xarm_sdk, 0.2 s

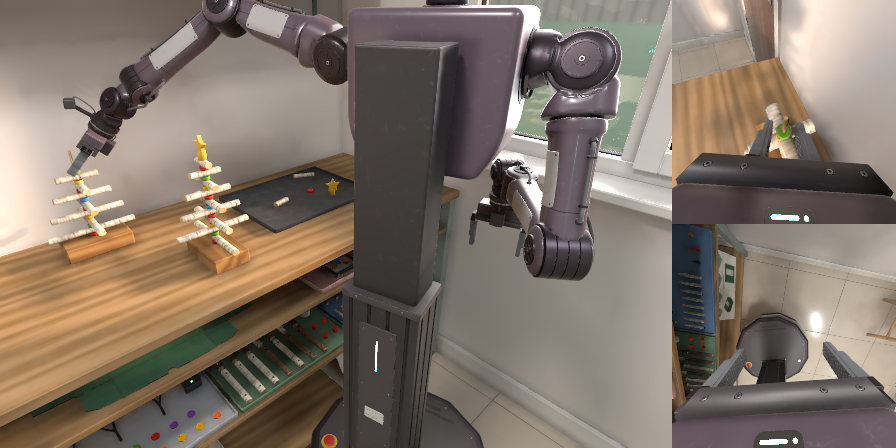R 307 -105 29, 0 0 -100, 0 -100 0, 110. L -227 857 239, -50 45 -74, 67 75 0, 31. Base. Camera -739 -268 611, 75 48 -47, 53 -85 -1
right.set_servo_cartesian([307.3, -104.9, 29.1, 179.8, 0.1, 0.0])
right.set_gripper_position(850)
left.set_servo_cartesian([-226.9, 856.6, 238.7, -179.9, -42.1, 138.2])
left.set_gripper_position(242)
base.move(0.0, 0.0, 0.0)

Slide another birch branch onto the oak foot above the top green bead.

right.set_servo_cartesian([307.1, -105.0, 29.1, 179.9, 0.0, 0.0])
left.set_servo_cartesian([-214.0, 844.5, 252.5, -179.9, -42.1, 138.3])
